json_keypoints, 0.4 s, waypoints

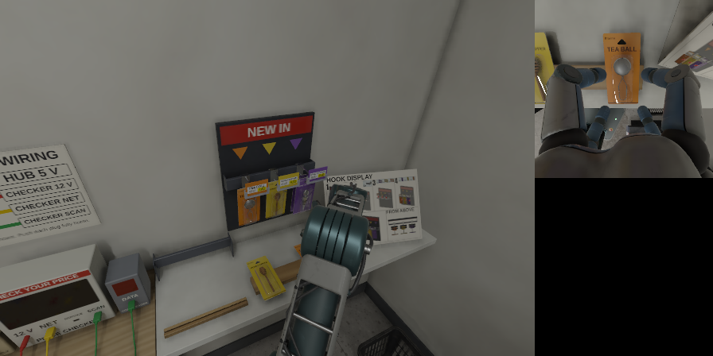R 620 -20 98, 19 9 -98, -34 -93 -15, 82, tips 0 -51 157, 51 0 157, 0 50 157, -51 0 157. Base. Camera 30 164 728, 87 1 -50, 1 -100 0
{"arm": {"points": [596.5, -30.2, 215.5, 637.2, 27.6, 105.9, 602.1, -67.0, 90.6], "thumb": [0.0, -50.6, 157.1], "index": [50.5, 0.0, 157.5], "middle": [0.0, 50.4, 157.4], "ring": [-50.6, 0.0, 157.5]}, "base": [0.0, 0.0, 0.000]}

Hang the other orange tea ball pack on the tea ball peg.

{"arm": {"points": [624.1, -13.8, 160.7, 642.5, 34.7, 41.1, 607.5, -61.2, 40.3], "thumb": [0.0, -50.8, 157.2], "index": [50.8, 0.0, 157.5], "middle": [0.0, 50.3, 157.5], "ring": [-50.9, 0.0, 157.5]}, "base": [0.2, 0.0, 0.000]}
